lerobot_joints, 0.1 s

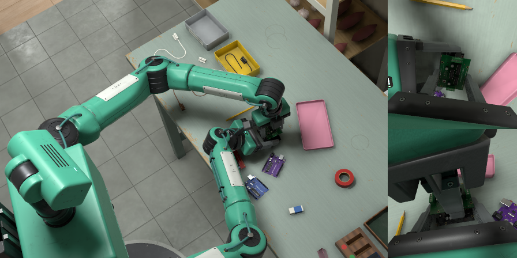R joints 67 -9 -97 72 8 -75 -84, 671 212 17, 86 9 -50, 7 -100 -5, 74. L joints 68 31 -67 81 -111 97 -42, 679 201 47, 0 0 -100, 100 7 0, 52. Torso joints 585. Camera 329 -616 1595, 7 51 -86, 93 -35 -14
{"right_j1.pos": 67.3, "right_j2.pos": -8.9, "right_j3.pos": -96.8, "right_j4.pos": 71.9, "right_j5.pos": 7.8, "right_j6.pos": -74.8, "right_j7.pos": -84.0, "right_grip.pos": 67, "left_j1.pos": 67.6, "left_j2.pos": 31.5, "left_j3.pos": -66.9, "left_j4.pos": 80.9, "left_j5.pos": -110.8, "left_j6.pos": 97.0, "left_j7.pos": -41.9, "left_grip.pos": 47, "t1.pos": 585.2}

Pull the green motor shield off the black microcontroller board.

{"right_j1.pos": 67.3, "right_j2.pos": -8.9, "right_j3.pos": -96.6, "right_j4.pos": 71.8, "right_j5.pos": 8.1, "right_j6.pos": -74.7, "right_j7.pos": -84.1, "right_grip.pos": 59, "left_j1.pos": 69.0, "left_j2.pos": 30.8, "left_j3.pos": -66.7, "left_j4.pos": 79.5, "left_j5.pos": -110.2, "left_j6.pos": 98.0, "left_j7.pos": -42.5, "left_grip.pos": 38, "t1.pos": 585.0}
